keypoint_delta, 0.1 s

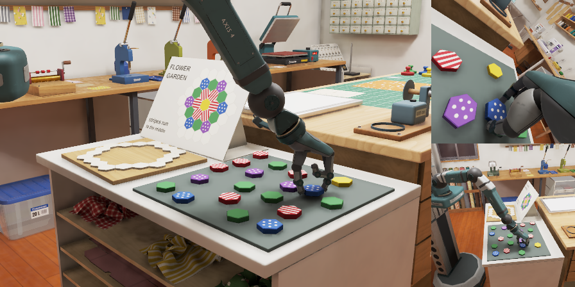R 216 369 1014, 3 100 -1, 97 -3 23, 26, tips 15 16 124, 15 70 126, 6 44 69. Base. Camera 399, 0 25 97, 100 1 0

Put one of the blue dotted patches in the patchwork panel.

R495479504517500503487500497t501508499i501493498m500500498 B500500500
